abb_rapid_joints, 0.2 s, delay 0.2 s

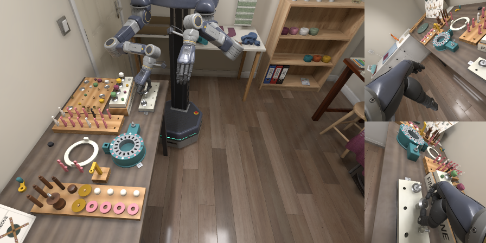R joints 14 68 -81 90 30 -99 89, 528 -33 912, 0 0 -100, 93 -37 0, 17, tips 17 24 107, 17 68 108, 6 44 65, -10 42 58, -21 41 52. L joints 41 82 -56 94 56 -97 38, 559 205 1097, 0 0 -100, -100 0 0, 96, tips 15 12 123, 21 -106 124, 4 -106 125, -13 -107 122, -28 -104 102. Torso joints 566. Base. Camera 1361 421 1629, -67 -18 -72, -27 96 1
T_ROB_R: MoveAbsJ [13.6,67.9,-81.3,89.9,29.9,-99.1,88.6], vmax, fine, tool0;
T_ROB_R: g_MoveTo 17.2;
T_ROB_R: Set_thumb [17.1,24.0,106.9];
T_ROB_R: Set_index [17.5,68.0,108.2];
T_ROB_R: Set_middle [6.2,44.3,64.8];
T_ROB_R: Set_ring [-9.7,41.6,57.9];
T_ROB_R: Set_little [-21.3,41.0,52.4];
T_ROB_L: MoveAbsJ [40.8,82.2,-55.8,93.6,56.1,-96.8,38.3], vmax, fine, tool0;
T_ROB_L: g_MoveTo 96.0;
T_ROB_L: Set_thumb [15.1,12.0,123.1];
T_ROB_L: Set_index [21.1,-105.7,124.2];
T_ROB_L: Set_middle [4.0,-106.2,125.3];
T_ROB_L: Set_ring [-12.5,-106.9,121.5];
T_ROB_L: Set_little [-28.1,-104.4,102.2];
Set_torso [566.0];
Set_base [0.0,0.0,0.0];

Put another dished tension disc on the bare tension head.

T_ROB_R: MoveAbsJ [13.9,67.4,-81.6,90.0,29.5,-98.8,88.7], vmax, fine, tool0;
T_ROB_R: g_MoveTo 1.7;
T_ROB_R: Set_thumb [16.8,26.2,105.4];
T_ROB_R: Set_index [18.2,63.2,106.4];
T_ROB_R: Set_middle [6.2,44.4,64.8];
T_ROB_R: Set_ring [-10.0,41.1,58.5];
T_ROB_R: Set_little [-20.3,40.2,52.8];
Set_base [0.0,0.1,0.0];
